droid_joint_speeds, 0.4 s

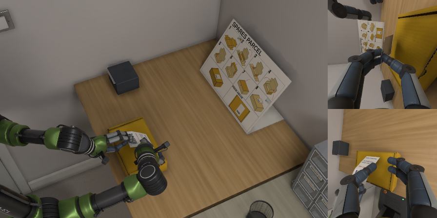R joints 9 14 95 73 -93 78, 618 -122 934, 42 49 -76, 22 -87 -44, 23, tips 0 -21 145, 12 20 146, -12 19 146. L joints -42 -2 108 -23 -80 41, 553 -23 913, 96 0 -26, -26 0 -97, 0, tips 0 4 144, 12 -7 146, -12 -6 146. Torso joints 615. Base. Camera 330 -824 2121, 26 57 -78, 91 -42 0

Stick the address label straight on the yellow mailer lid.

[0.00, 0.00, 0.00, 0.00, 0.00, 0.00, 0.81, 0.000, 0.000, 0.000, 0.000, 0.000, 0.000, 0.000, 0.000, 0.000, 0.00, 0.00, 0.00, 0.00, 0.00, 0.00, 1.00, 0.000, 0.000, 0.000, 0.000, 0.000, 0.000, 0.000, 0.000, 0.000, 0.000, 0.000, 0.000, 0.000]
